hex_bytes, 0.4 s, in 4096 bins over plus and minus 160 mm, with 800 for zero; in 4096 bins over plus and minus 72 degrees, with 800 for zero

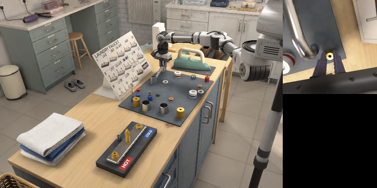R 106 810 1570, 1 100 -1, -79 1 62, 17. Base. Camera 838, -3 54 84, 100 5 0

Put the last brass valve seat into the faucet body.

8377DA4B07FF800815FFF800800800
